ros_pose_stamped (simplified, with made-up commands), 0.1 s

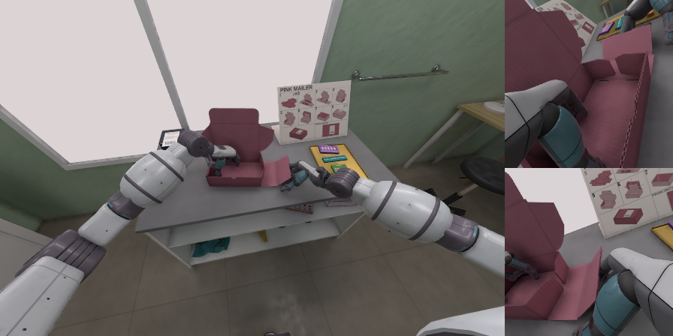R 644 -217 28, 12 77 -63, 97 -23 -10, 60, tips 21 3 153, 21 113 154, 9 55 93. L 742 28 22, 0 -1 -100, -60 80 -1, 59, tips 21 -3 153, 22 -112 155, 9 -54 93. Base. Head -8 49. Camera 199 -11 636, 66 -9 -75, -14 -99 0
right_pose: {position: {x: 0.6440, y: -0.2168, z: 0.0279}, orientation: {x: -0.722, y: -0.542, z: -0.307, w: 0.299}}
right_gripper: {position: 0.0601}
right_thumb: {thumb_x: 0.0211, thumb_y: 0.0032, thumb_z: 0.1530}
right_index: {index_x: 0.0207, index_y: 0.1127, index_z: 0.1543}
right_middle: {middle_x: 0.0086, middle_y: 0.0547, middle_z: 0.0931}
left_pose: {position: {x: 0.7424, y: 0.0284, z: 0.0220}, orientation: {x: -0.317, y: 0.948, z: -0.004, w: 0.000}}
left_gripper: {position: 0.0593}
left_thumb: {thumb_x: 0.0214, thumb_y: -0.0031, thumb_z: 0.1530}
left_index: {index_x: 0.0216, index_y: -0.1117, index_z: 0.1550}
left_middle: {middle_x: 0.0086, middle_y: -0.0537, middle_z: 0.0934}
base: {forward: 0.0000, left: 0.0000, turn_left: 0.000}
head: {pan: -0.138, tilt: 0.851}

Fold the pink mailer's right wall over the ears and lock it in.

right_pose: {position: {x: 0.6484, y: -0.2024, z: 0.0388}, orientation: {x: -0.712, y: -0.557, z: -0.339, w: 0.261}}
right_gripper: {position: 0.0598}
right_thumb: {thumb_x: 0.0210, thumb_y: 0.0033, thumb_z: 0.1530}
right_index: {index_x: 0.0209, index_y: 0.1122, index_z: 0.1544}
right_middle: {middle_x: 0.0088, middle_y: 0.0546, middle_z: 0.0937}
left_pose: {position: {x: 0.7414, y: 0.0297, z: -0.0021}, orientation: {x: -0.318, y: 0.948, z: -0.001, w: -0.002}}
left_gripper: {position: 0.0595}
left_thumb: {thumb_x: 0.0226, thumb_y: -0.0044, thumb_z: 0.1538}
left_index: {index_x: 0.0216, index_y: -0.1177, index_z: 0.1540}
left_middle: {middle_x: 0.0084, middle_y: -0.0535, middle_z: 0.0939}
base: {forward: 0.0000, left: -0.0001, turn_left: 0.000}
